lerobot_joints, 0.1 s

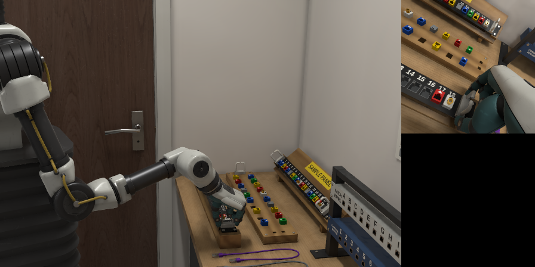R joints 11 7 94 3 -67 23, 517 -275 62, 5 17 -98, 95 -33 -1, 22, tips 15 20 124, 15 70 125, 7 45 63, -10 43 56, -22 42 51. Torso joints 444. Base. Camera -138 -1315 677, 46 84 -28, 88 -47 1
{"j1.pos": 11.2, "j2.pos": 7.3, "j3.pos": 93.7, "j4.pos": 3.3, "j5.pos": -67.0, "j6.pos": 23.4, "grip.pos": 23, "thumb_x.pos": 15.2, "thumb_y.pos": 19.8, "thumb_z.pos": 124.4, "index_x.pos": 15.1, "index_y.pos": 69.7, "index_z.pos": 125.4, "middle_x.pos": 6.7, "middle_y.pos": 44.5, "middle_z.pos": 62.9, "ring_x.pos": -10.3, "ring_y.pos": 42.9, "ring_z.pos": 55.7, "little_x.pos": -22.0, "little_y.pos": 42.1, "little_z.pos": 50.8, "t1.pos": 443.8, "forward.pos": 0.0, "left.pos": 0.0, "turn_left.pos": 0.0}

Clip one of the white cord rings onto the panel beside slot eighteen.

{"j1.pos": 11.1, "j2.pos": 7.3, "j3.pos": 93.8, "j4.pos": 3.3, "j5.pos": -67.1, "j6.pos": 23.4, "grip.pos": 8, "thumb_x.pos": 16.2, "thumb_y.pos": 43.8, "thumb_z.pos": 118.4, "index_x.pos": 18.1, "index_y.pos": 46.7, "index_z.pos": 118.4, "middle_x.pos": 6.7, "middle_y.pos": 44.5, "middle_z.pos": 63.9, "ring_x.pos": -10.3, "ring_y.pos": 42.9, "ring_z.pos": 56.7, "little_x.pos": -21.5, "little_y.pos": 41.7, "little_z.pos": 51.1, "t1.pos": 443.8, "forward.pos": 0.0, "left.pos": 0.0, "turn_left.pos": 0.0}
